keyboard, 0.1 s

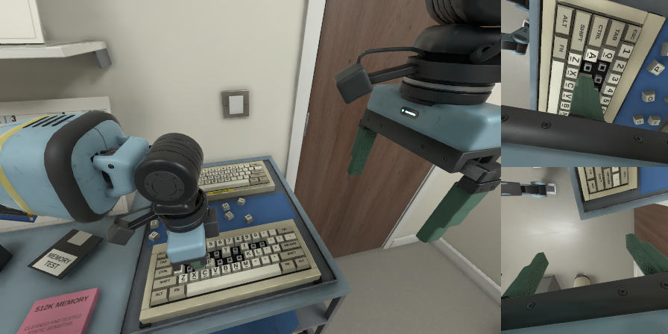R 175 172 191, 0 100 -1, -22 0 97, 110. L -96 351 203, 0 100 0, -23 0 97, 0. Camera 403, 0 57 82, 100 0 0

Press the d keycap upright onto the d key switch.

L> f4
